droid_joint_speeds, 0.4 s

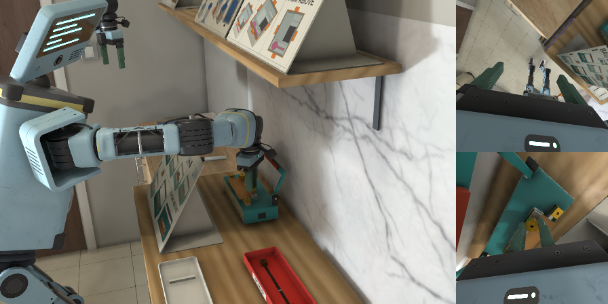R joints 119 49 -110 75 -81 76 -87, 578 -392 96, 0 0 -100, -94 -35 -1, 26. L joints 147 35 -85 87 -61 114 -120, 451 193 454, 0 0 -100, 0 -100 0, 110. Torso joints 440. Base. Camera -401 -1426 799, 60 70 -38, 74 -67 -5

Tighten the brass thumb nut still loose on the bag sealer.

[0.07, -0.01, -0.11, 0.01, 0.06, -0.04, 2.21, 1.00, 0.01, 0.00, 0.00, 0.00, 0.00, 0.00, 0.00, 0.00, -0.001, 0.000, 0.000, 0.000]
